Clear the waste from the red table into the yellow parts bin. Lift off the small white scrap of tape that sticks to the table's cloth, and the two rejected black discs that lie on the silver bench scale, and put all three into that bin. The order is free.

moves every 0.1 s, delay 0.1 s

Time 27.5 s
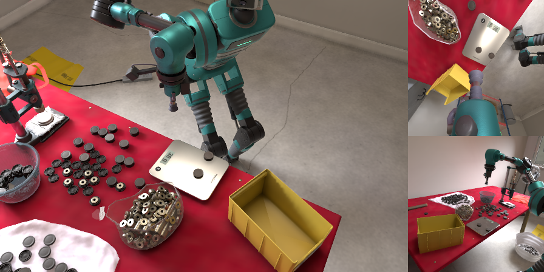C549 R480656404497600496480504598040e437620463

hold
R499501500
R495503499500499500500
R488508498499497501500
R481513498499495502500e489510505
R476519497499493502500e486513506
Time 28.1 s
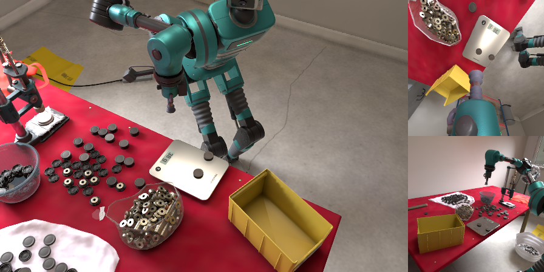C549 R477658404497600495478504598040e435622463

R474525497499491502500e483519506
R473532498500488502500e481525505
R476538499500484503500e481530502
R483542499500480503500e482533500
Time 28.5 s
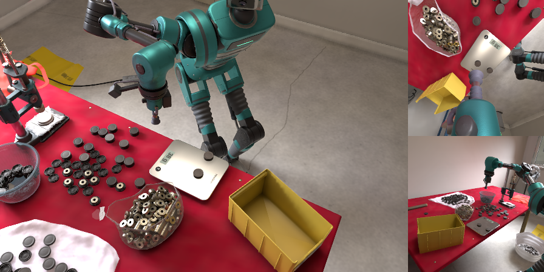C549 R466669403495600494465504593040e428631466

R493546500500476503500e485536498
R503547501500472503500e489537494
R513545501499469503500e493537491
R522542501498467503500e497536488
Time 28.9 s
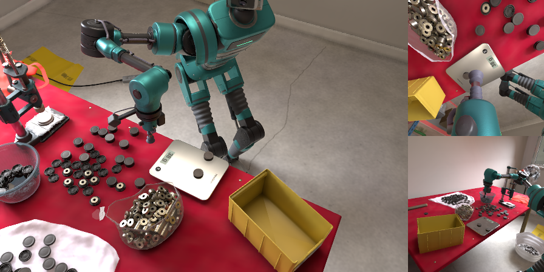C549 R463691403494599491429502571040e421650464

R530537502498466503500e502533484
R536531503497465502500e505530482
R538525504496466502500e507525482
R538518505495469503500
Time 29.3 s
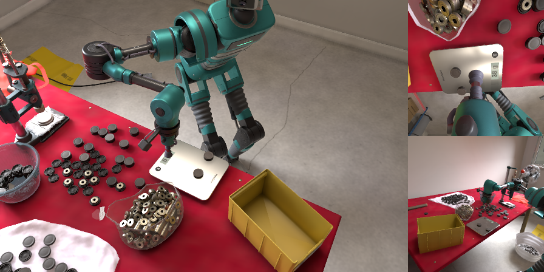C549 R475705404496599485405501532040e422661458

R534513506495472503500
R529509506496476502500
R524506505496481501500e507508489
R517503504497487501500
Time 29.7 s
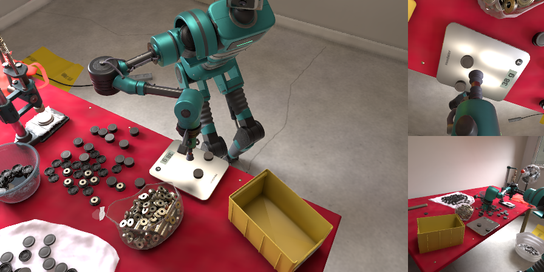C549 R490711406500597477401497488040e426669451

R509501502498493500500
hold
R500500500500500500500
hold
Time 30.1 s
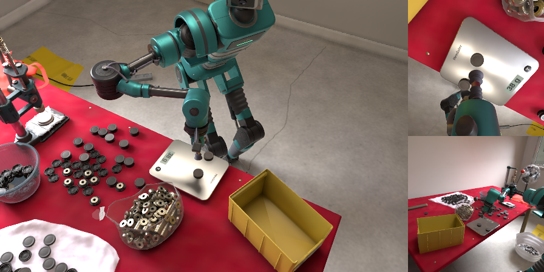C549 R495712407502597474403496476040e428670449

hold
R499506499503500500500
R499514497505500500460
R499523496509500501500
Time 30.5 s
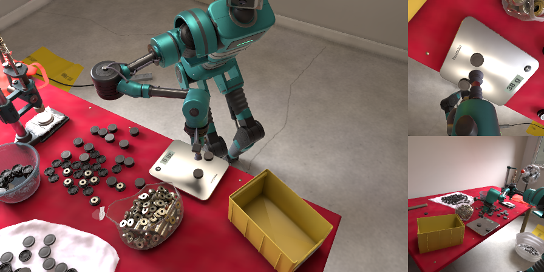C549 R495713407502597476403496476040e428671449

R499528495511500501500
R499527496509500501500
R500522498506500501500
R500516499
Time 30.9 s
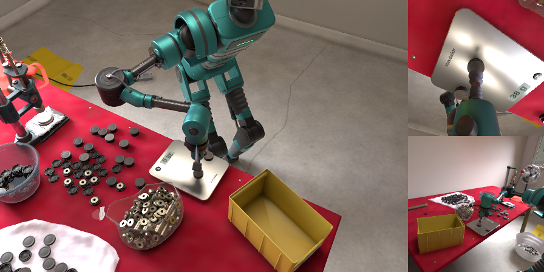C549 R494725405501600490403498475000e431676445

R500510500
R500505500
R500505501
hold
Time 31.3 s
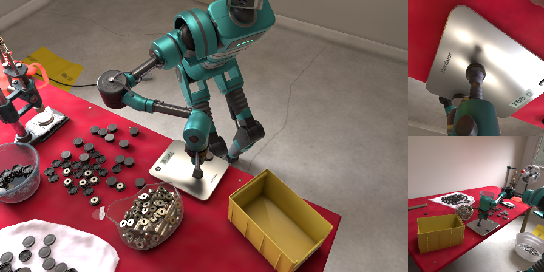C549 R494728404501600491403498475000e432677445

hold
R500499501
R500493501499500500500
R500482500495500499500
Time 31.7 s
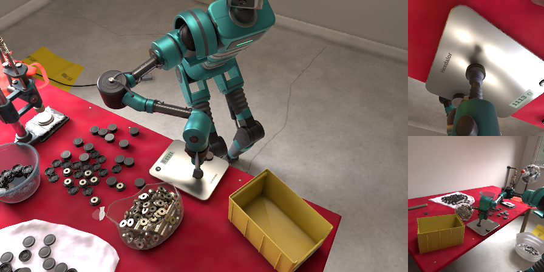C549 R495727404500600492403498475000e432676445

R500473500490500499500
R502469498487500499500
R505467495485500499500
R509469492484500499500
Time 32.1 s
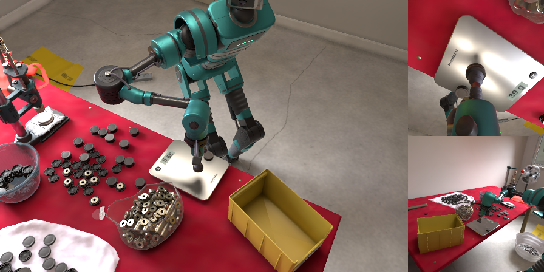C549 R495717404502598479403496476000e429673447

R512471489483500498500
R514473488484500498500
R513475489485500499500
R510480491488500499500
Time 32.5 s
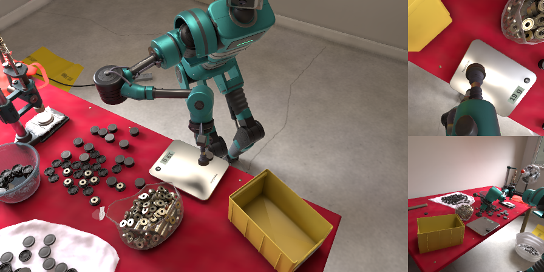C549 R500703399504588453403492477000e431674445

R507487494492500499500
hold
R501499500
R500500500
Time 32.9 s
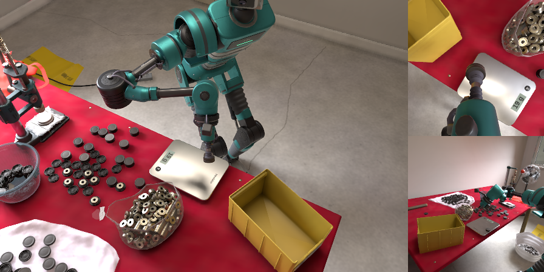C549 R503698397505583444403491478000e433675444

hold
R501500499
R506498496498499499500
R512496491496498498500
R522492483494496497500e514507487
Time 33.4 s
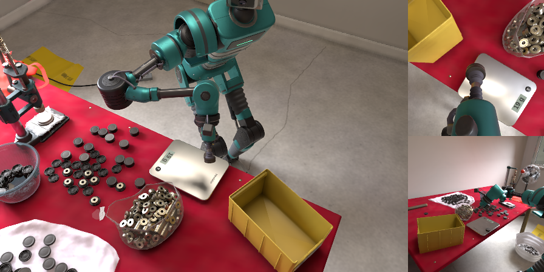C549 R505697396506582443403491477000e435676442

R531489476492494495500
R537488471491493494500
R539490469492493495500
R540493469494492496500
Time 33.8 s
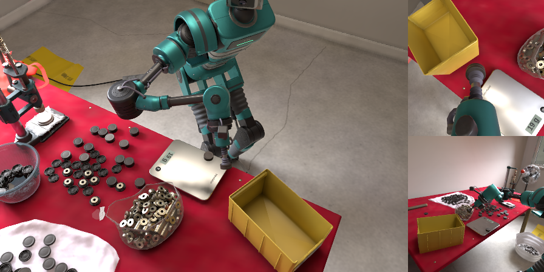C549 R516693386515575436405495471000e443680436

R541495469496492496500
R541498469498493497500
R540501469499493497500
R537509471501494498500
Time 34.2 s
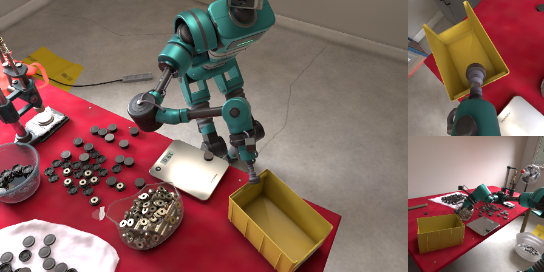C549 R534691373526571435408498460000e459684427

R532518474503495500500
R523528480505496502500
R513536486506498503500
R507540490507499503500
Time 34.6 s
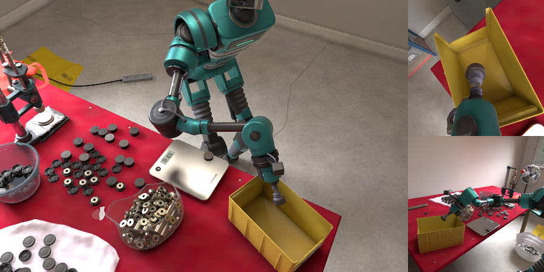C549 R548698361531574440412499453000e474686424

R505541492508500504500
R503540493508500504500
R503537494508500504500
R502531495506500503500
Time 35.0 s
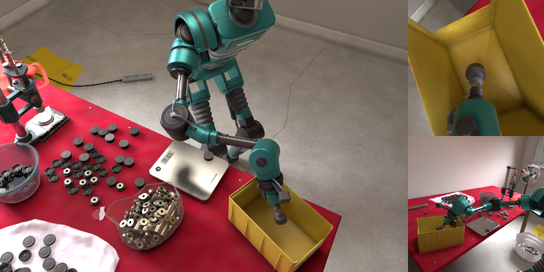C549 R551718357527583451412500452000e483691424

R502524497504500503500
R501518497503500502500
R501514498503500501530
R501508499502500501500
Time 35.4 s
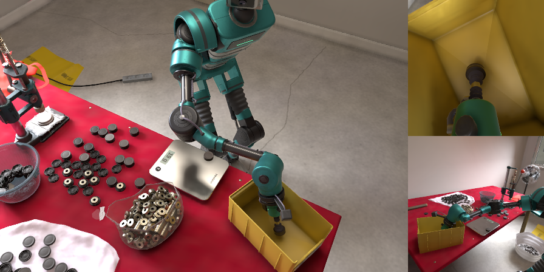C549 R552727355524586456412500452000e487692424

hold
hold
hold
hold
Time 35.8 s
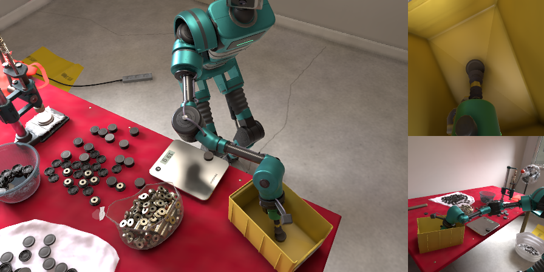C549 R552729355523587457412500452040e488693424

R499493501498500499500
R498484503497500498500
R498475505495500497500
R498467506494500497500
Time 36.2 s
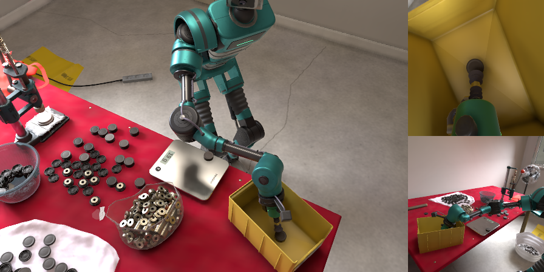C549 R551724356525585454412500452040e484692424

R497464506493500496500
R497464506493500496500
R496465506493500496500
R496464507493500496500
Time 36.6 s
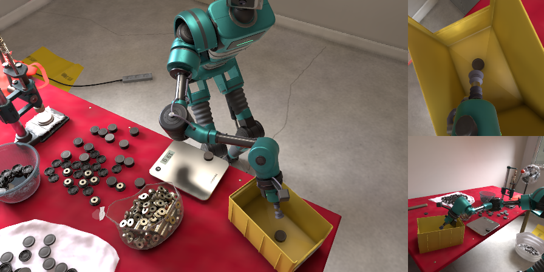C549 R550711359529579446412500452040e479689424

R493465511494501497500
R488468516496502498500
R481477525499503500500e476490503
R475486533503504502500
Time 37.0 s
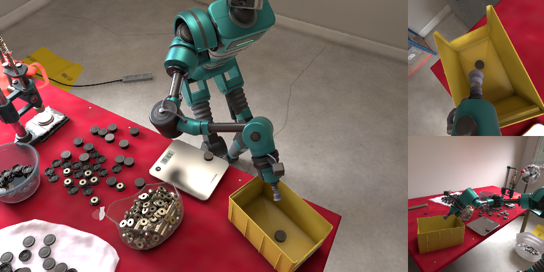C549 R547696364531573439411500454040e472686424

R470495538506505503500
R468502540508505504500
R468505541508505505500
R468505541509505506500
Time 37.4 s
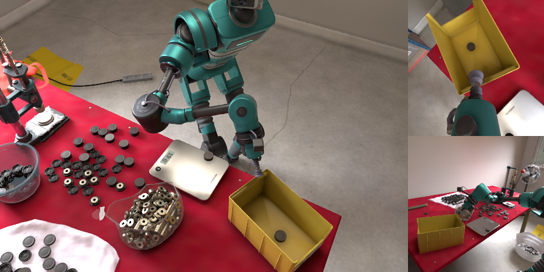C549 R533692382523579443408499461040e456683429

R468507540510505506500
R468510539511505506500
R470515537514504506500
R472519535517503505500
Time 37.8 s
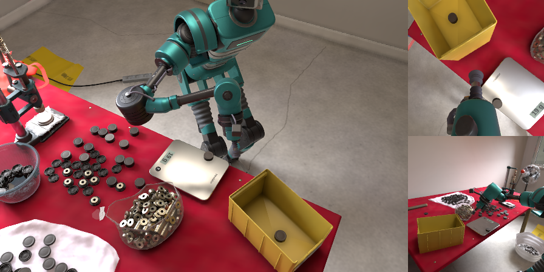C549 R519696399513587453406496467040e444679435

R475523531518502505500
R479524527518502505500
R482526523518501505500
R484525520517500504500
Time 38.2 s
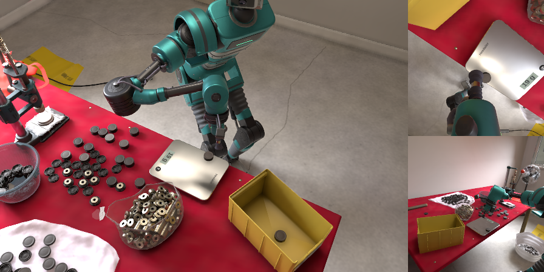C549 R509705412505597477405498470040e436677441

R488519515513500503500
R492513510509500502500
R496507505505500501500
R499502501
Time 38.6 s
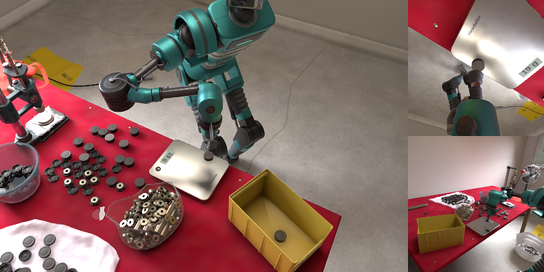C549 R504713418501600493405499469040e434676443

hold
hold
R500505501
R499512504501500500460
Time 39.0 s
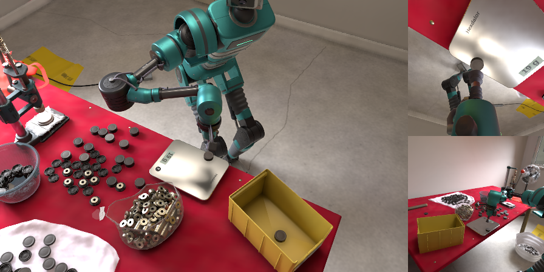C549 R504714419501600495405499469040e434676443

R499521506502500500500
R498526507502500501500
R499524506502500501500
R500519504
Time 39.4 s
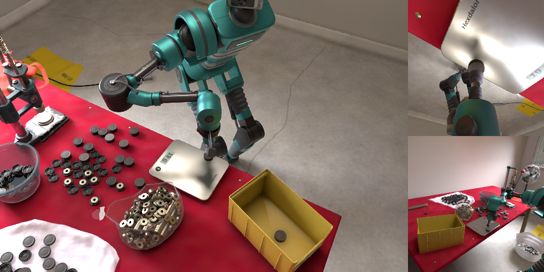C549 R503724421500600498405499469000e433679444

R500514501
R500509500
R500505500
hold
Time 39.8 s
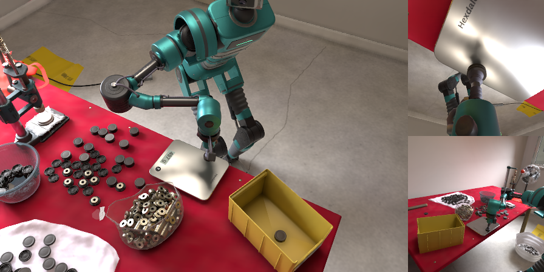C549 R503728421500600498405500469000e434680444

hold
R500498501
R500491501
R500478500
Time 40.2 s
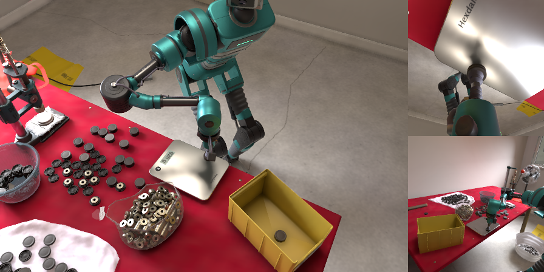C549 R503726422500600498405499469000e433679444

R501467499
R504461494497500499500e502489495
R508459488493500498500e506491492
R512461484489500498500
